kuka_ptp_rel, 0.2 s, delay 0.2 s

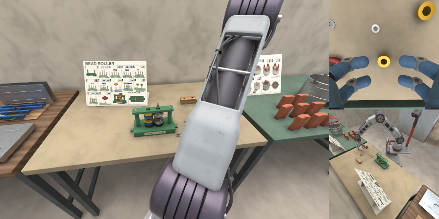R joints 85 41 90 -1 48 -37, 358 -615 46, -1 0 -100, 68 -74 0, 45, tips 18 -31 131, 18 31 130, -18 31 131, -18 -31 131. Torso joints 344. Head -56 37. Camera 283 118 530, 45 -66 -60, -82 -57 0

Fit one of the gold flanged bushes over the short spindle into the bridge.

PTP_REL {A1 -0.04, A2 1.15, A3 0.16, A4 -0.02, A5 -1.30, A6 0.07}
GRIP(32.8)
SET_thumb({thumb_x 0.0, thumb_y -2.3, thumb_z 0.0})
SET_index({index_x 0.0, index_y 0.8, index_z 0.0})
SET_middle({middle_x 0.0, middle_y -2.1, middle_z 0.0})
SET_ring({ring_x 0.0, ring_y 2.1, ring_z 0.0})
